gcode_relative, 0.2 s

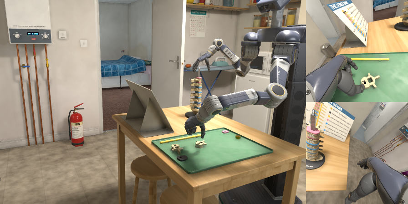R 352 -421 1039, 0 0 -100, 100 0 0, 96, tips 15 -12 123, 21 106 124, 4 106 125, -13 107 122, -28 104 102. L 546 335 814, -23 -29 -93, -78 63 0, 32, tips 14 -14 124, 15 -79 125, 6 -43 69, -10 -41 60, -22 -40 54. Base. Camera 822 1497 1275, -5 -97 -25, -100 5 1

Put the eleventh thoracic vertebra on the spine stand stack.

T2 G91 G1 X21.9 Y6.0 Z9.1 A-1.0 B0.9 C11.1 S32.8
T2 M100 (middle) 0.0 -1.1 1.2
T2 M100 (little) -1.0 -0.9 0.0
